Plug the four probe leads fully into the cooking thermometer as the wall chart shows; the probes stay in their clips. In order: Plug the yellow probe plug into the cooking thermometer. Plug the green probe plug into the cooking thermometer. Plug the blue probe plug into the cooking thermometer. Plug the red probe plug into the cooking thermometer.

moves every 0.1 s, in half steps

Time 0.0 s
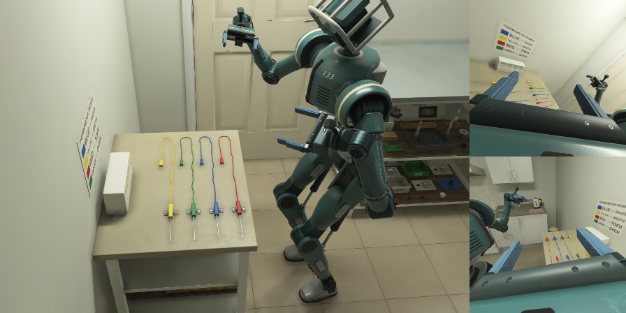C539 R508696660497506400402483502110e548755723 L542688525414506551546467582110e621752508

hold
R500494500 L500496500
R500482500e500482500 L500482500e500482500
R500466500e502466500 L500466500e500466502
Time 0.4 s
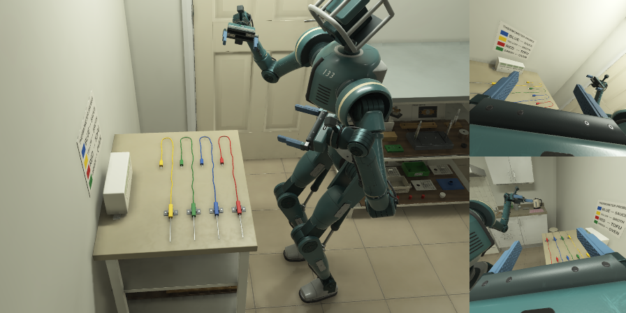C539 R508692660497506400402483502110e548753723 L541685525414506551546467582110e620750508

R500454500e500456500 L500454500e500454498
R500448500e494452503 L500448500e499450492
R500452500e496454503 L500452500e499454494
R500462500e500460500 L500460500e500462500
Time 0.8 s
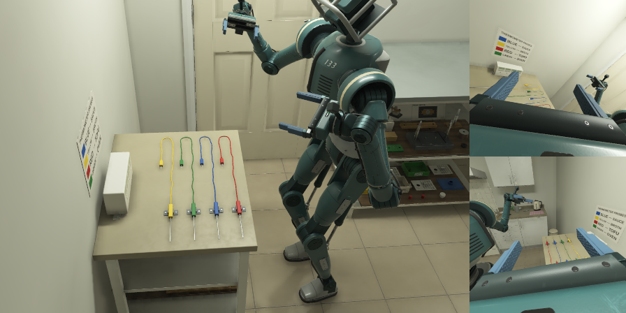C539 R508682660497506400402483502110e547743723 L542674525414507551546467582110e620740507

R500464500e502462500 L500464500e500464502
R500466500e504464497 L500466500e501466504
R500476500e507472495 L500478500e501474510
L500492500
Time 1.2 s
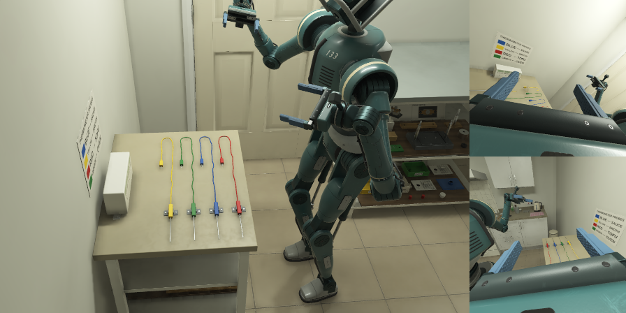C539 R508676660497506400402483502110e548736723 L542668525414507551546467582110e620733508

hold
hold
hold
hold
B501501502
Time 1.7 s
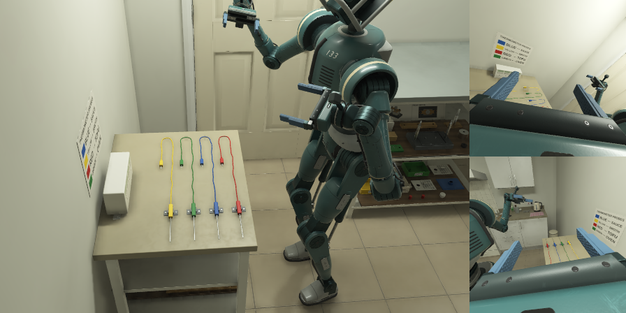C539 R508676660497506400402483502110e548735723 L542668525414506551546467582110e620732508

B504505508
B510511517
B516518527
B521524536
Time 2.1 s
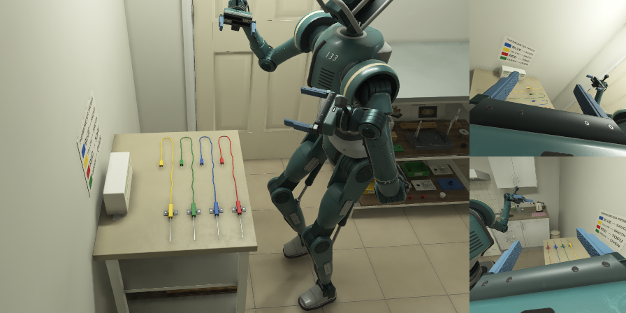C539 R504676650502506400402483497110e541735714 L544668517412507546542467585110e623732504

B525529544
B528532549
B529534552
B529535553
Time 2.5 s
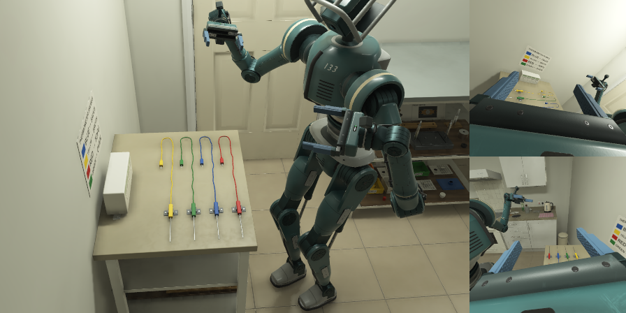C539 R493676617517506402403483482110e521735686 L553668491406507533529467590110e633732490

B529535553
B528533549
B525529545
B521524538
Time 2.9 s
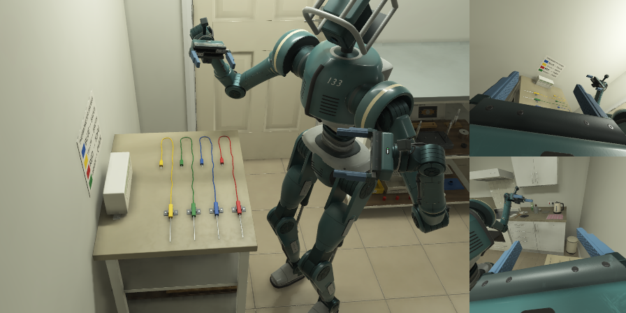C539 R488676581532506405407483467110e504735654 L566668466402507518515466593110e646732478

B517519530
B512513520
B506506510
hold
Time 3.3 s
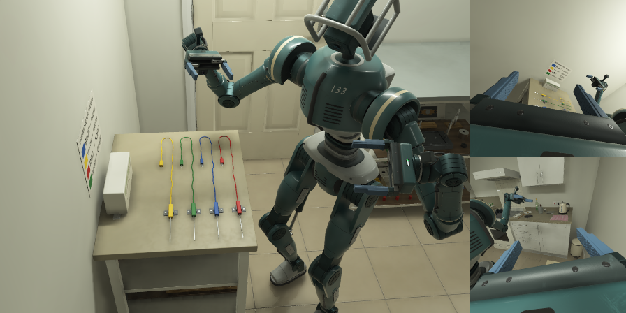C539 R487676566538506408409483461110e499735640 L573668456401506511508466594110e652732473

hold
hold
hold
hold
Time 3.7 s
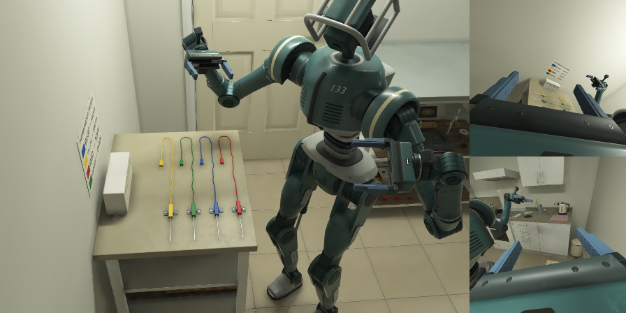C539 R487676567538506408409483462110e499735640 L573668457401506511509467594110e652732474

hold
R498502502500500500491
R493514505506502501500
R483528508512504500484
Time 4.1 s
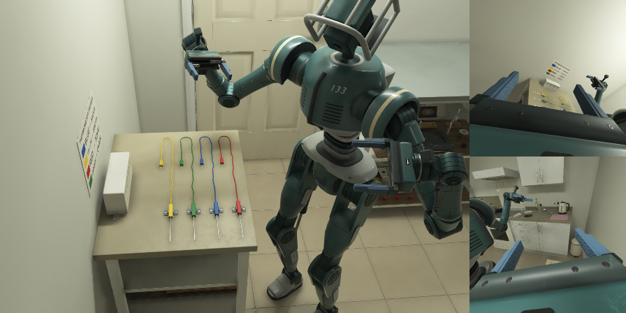C539 R487677567537508408409483462101e499735641 L573668457401506511509467594110e652732473

R466552519518506501500
R454574529525508503491
R444584534529510502500
R443586536529510504490
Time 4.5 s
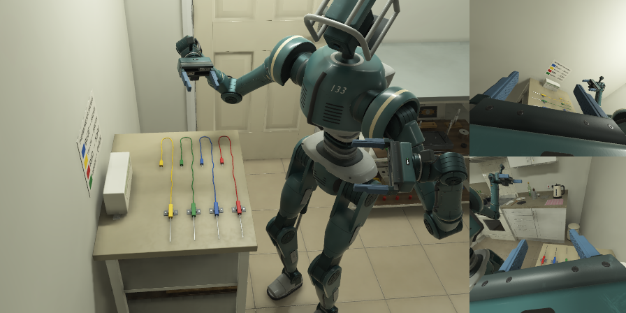C539 R477692573532524408407488465084e502734647 L573668457401506511509467594110e652732473

R441588537529510504500
R441588539529510502490
R441588539529510502500
R441586537529510504491e504470540
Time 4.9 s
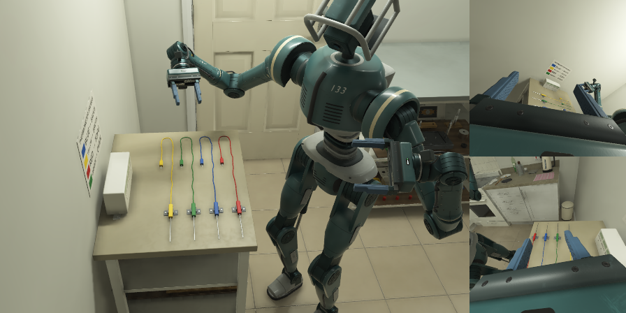C539 R464712581525544414405493469065e504732654 L573668457401506511509467594110e652732473

R441586537529510504500e502466540
R441586539529512504491e497474523
R441588537529512502500e493482511
R441588537529512502490e489484506
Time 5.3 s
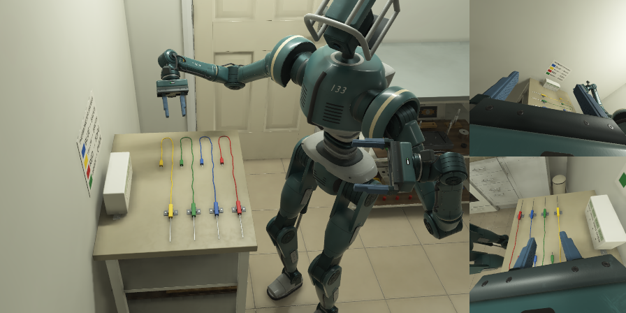C539 R451732589517563424403497476048e504726660 L573668457401506511509467594110e652732474

R440590535529510504500e486488498
R444590532529510504490
R447592526529512504500
R452590519529512504497
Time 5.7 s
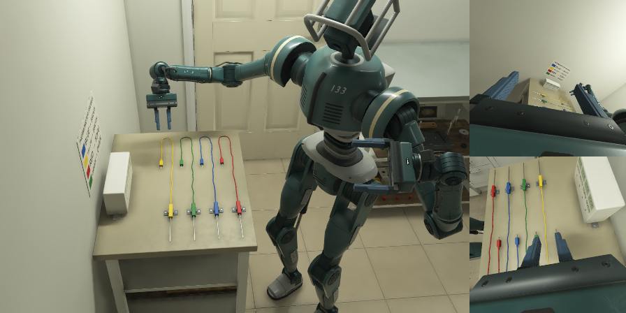C539 R438752596510578439402499483029e500724658 L573668457401506511509467594110e652732473

R465580509529510502500
R478566499527510502500
R487546494519508503500
R495526495512506502500e498510486
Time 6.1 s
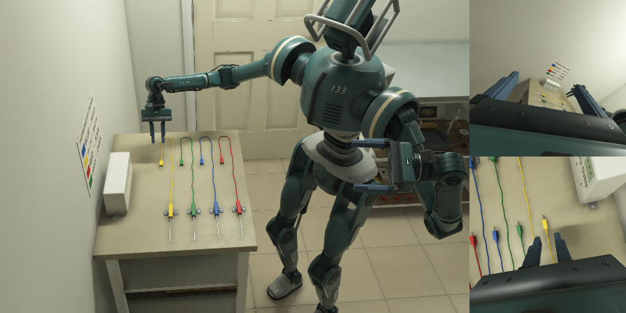C539 R433767596506588454401500489026e497724654 L573668457401507511508467594110e652732473

R499510496
hold
hold
hold
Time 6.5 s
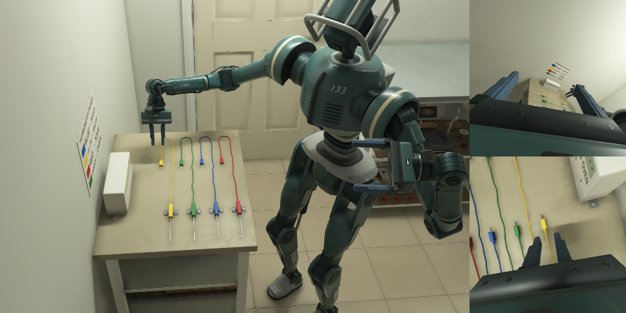C539 R433769596504590456400500490026e497725653 L573668457401507511509467594110e652732473

R505516489
R509530479
R510540474502498500500
R510544472
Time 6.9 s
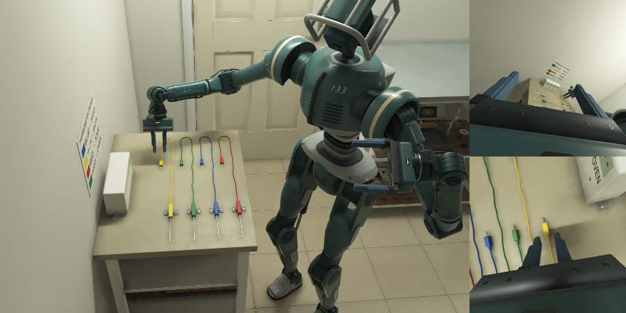C539 R435775591505590457401500489026e498728651 L573668457401506511509467594110e652732473

R508546471
R507542475
R504530483
R503518492500498502500
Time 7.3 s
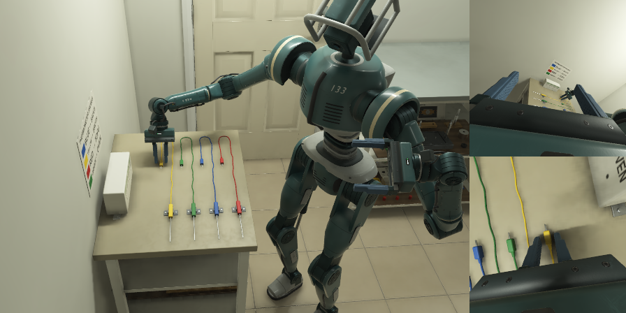C539 R436783587505590457401500489026e499731647 L573668457401507511509467594110e652732473

R499508496
R500502500500500500500
R500500500
R500500500500500500474
hold
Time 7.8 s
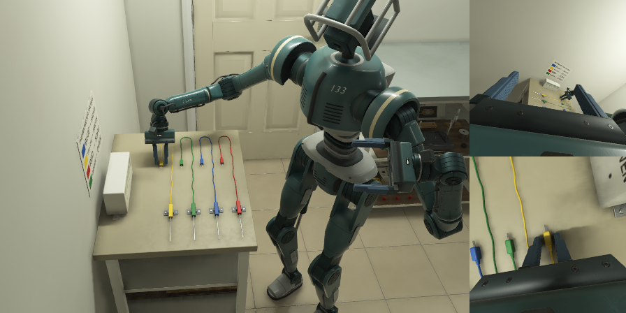C539 R436784586505590457401500489022e499732647 L573668457401506511509467594110e652732473

hold
hold
hold
hold
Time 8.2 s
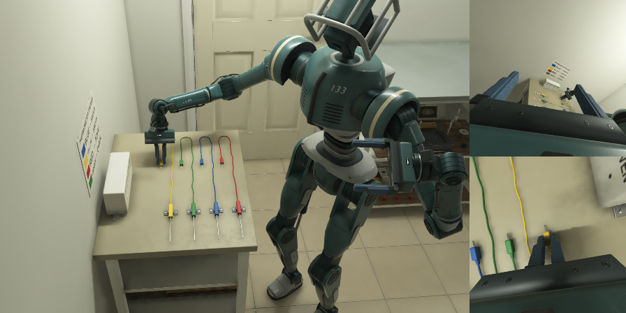C539 R436784586505590457401500488012e499732647 L573668457401506511509467594110e652732473

R500494500500508500500
R499486496500516500500
R500476488500526500500
R499472478500534500500e510510503
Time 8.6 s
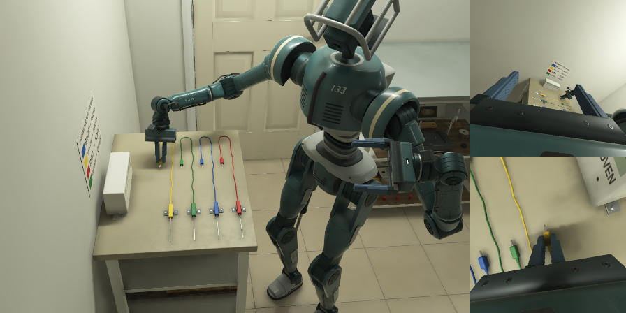C539 R436780584498590457400500504012e500732649 L573668457401506511509467594110e652732473

R498474470500538500500e509514493
R497480462498538500500
R496484458498538500500
R496488458500538500500
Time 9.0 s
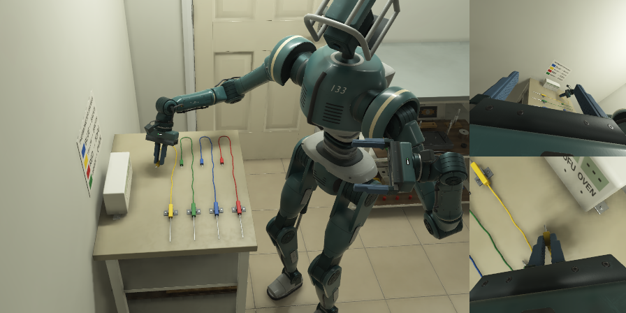C539 R436776576486590459406500533012e501735646 L573668457401506511509467594110e652732473

R496490456500538500500
R494494456500538500500
R493496454500538500500e500522456
R494496456500538500500
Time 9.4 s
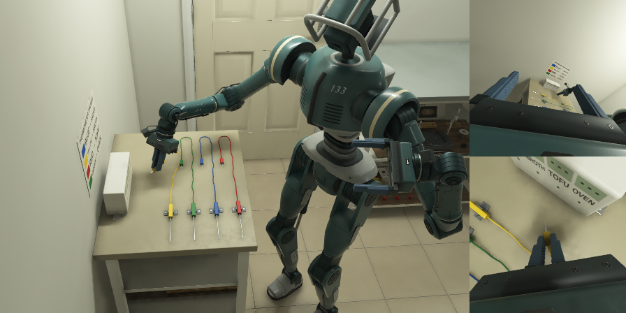C539 R434774566474590465419500559012e501739638 L573668457401507511508467594110e652732473

R494498456500540500500
R492500457500540502500
R490502457500538500500
R490500457500538500500e486496456
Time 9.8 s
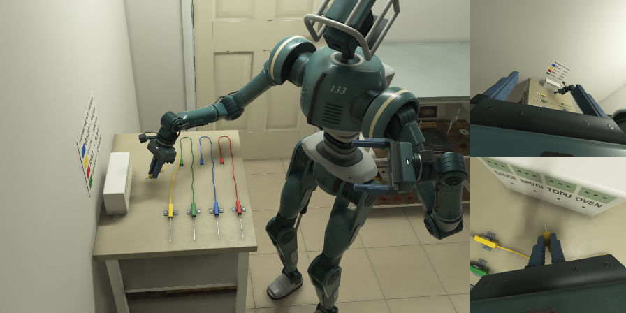C539 R433774556465590474440500580012e500742627 L573668457401507511508467594110e652732473

R490502457500538500500e477484465
R486504460498538500500e473478464
R484506460498538500500e472476460
R483504464500538500500e471474456
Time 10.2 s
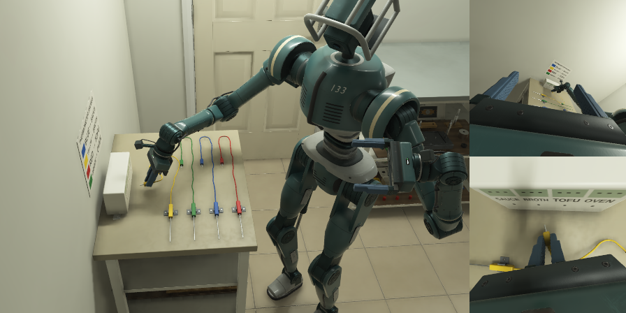C539 R430775547459590485466500594012e495737618 L573668457401507511508467594110e652732474

R480504473500538500500e476476457
R481506480498536500500e482480462
R486504490500528502500e488484473
R492502497500516500500e492488485
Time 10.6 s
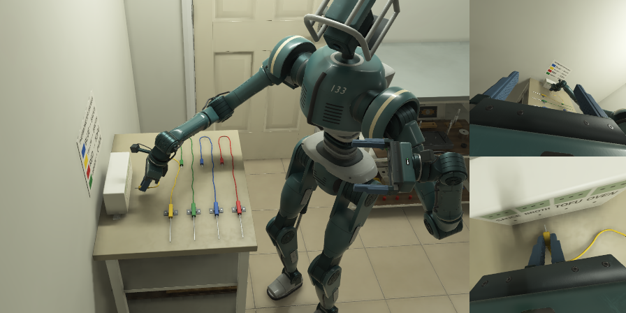C539 R426776543456590495489500599012e491733610 L573668457401507511508467594110e652732473

R496500501500508500500e495494495
R498500500
hold
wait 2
R498498498500498498500
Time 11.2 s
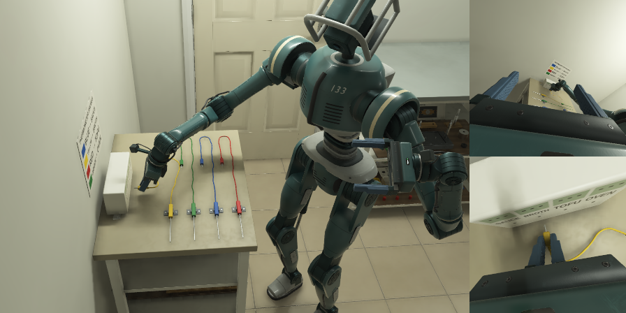C539 R426776543456590496491500600012e490732609 L573668457401506511509467594110e652732473

R493498497
R489496495500498498500e490484497
R489496493500496498500e488482498
R489496495e490486497
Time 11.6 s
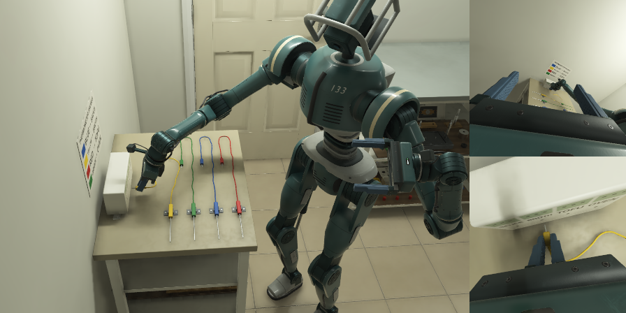C539 R424775542458591495489500599012e488729608 L573668457401506511509467594110e652732473

R492498497500498498500e493490497
R492498497e493490497
R490500497e493490495
R488500500e495490497
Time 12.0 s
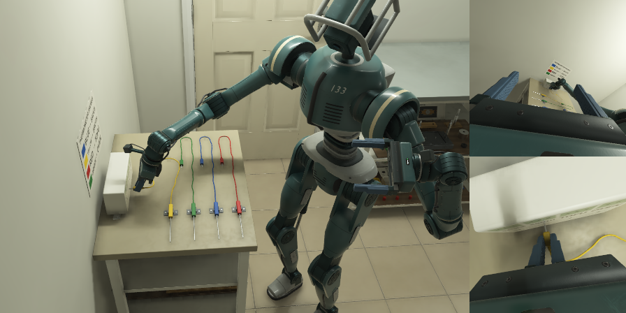C539 R421775541459591495488500599012e487727607 L573668457401507511509467594110e652732473

R490500499e495492497
R488500500e495492495
R486500500e495492495
R484500500e495490495
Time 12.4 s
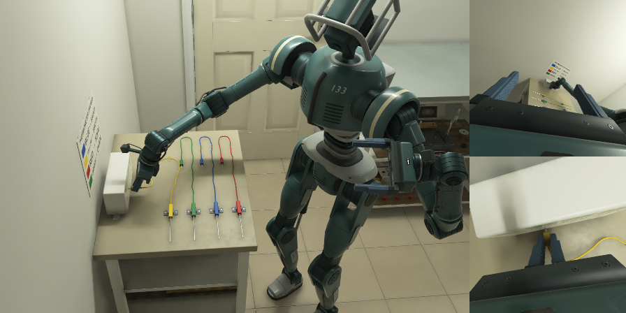C539 R420775541459591495487500599012e486725606 L573668457401506511509467594110e652732473

R486500500e495490495
R482500499e495490495
R478500499e495490495
R478500499e497492496
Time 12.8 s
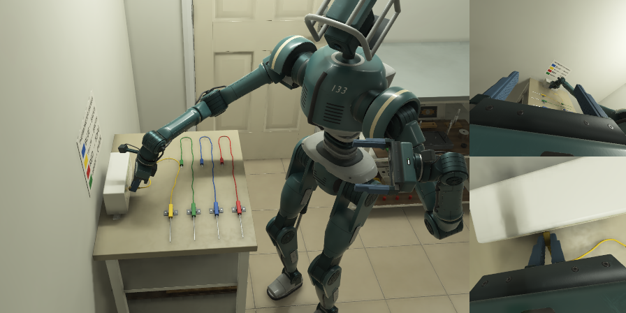C539 R418775541460591495488500599012e485723604 L573668457401506511509467594110e652732473

R490500499e498496500
R494500501e497498508
R498500502e497498510
R502500502e499500510
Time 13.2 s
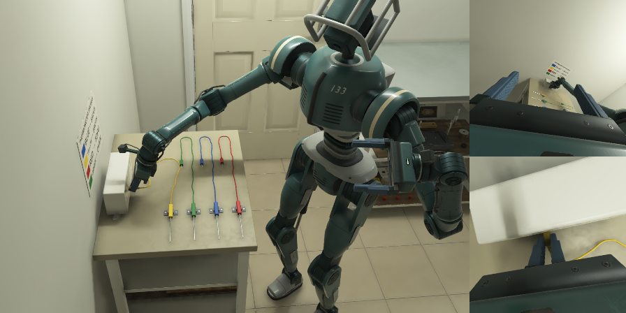C539 R418775541459591495488500599012e484722606 L573668457401506511509467594110e652732473

R504500501e501500506
hold
hold
hold
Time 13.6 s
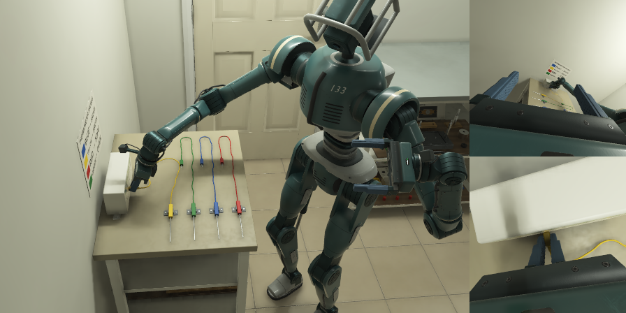C539 R418775541458591494487500599012e484722606 L573668457401507511508467594110e652732474

R502500502500500500514
R500500500
hold
hold
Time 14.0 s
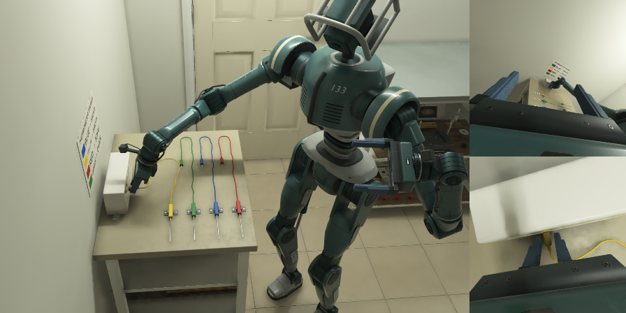C539 R418775541458591494487500599026e484722606 L573668457401507511509467594110e652732474

hold
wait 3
R504492501500494500500
R511482507500484500500
R521474517500474500500
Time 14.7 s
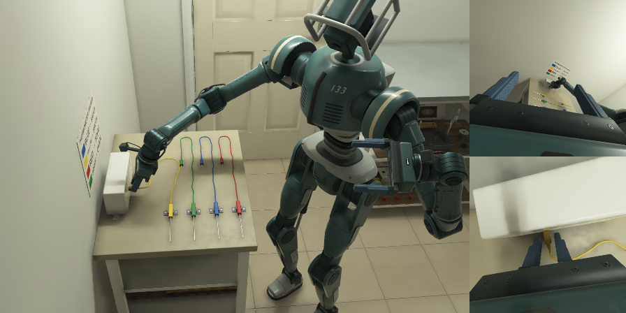C539 R419773542458591492482500598026e484722609 L573668457401506511509467594110e652732474

R530472526502466500500
R535474535502462500500
R536478543500462500500
R537484547500462498500
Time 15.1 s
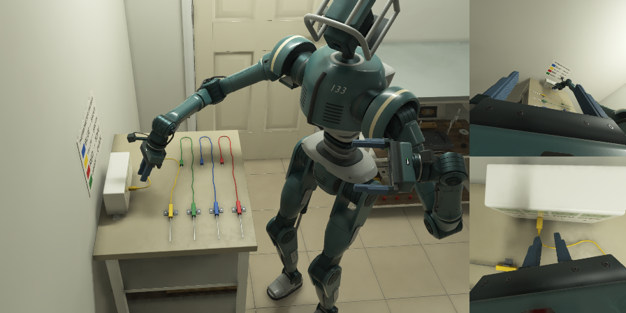C539 R426767549462590482456499590026e484721626 L573668457401506511509467594110e652732474

R535490549500462498500
R536494551500462500500
R536496551500462500500
R533498550500462498500
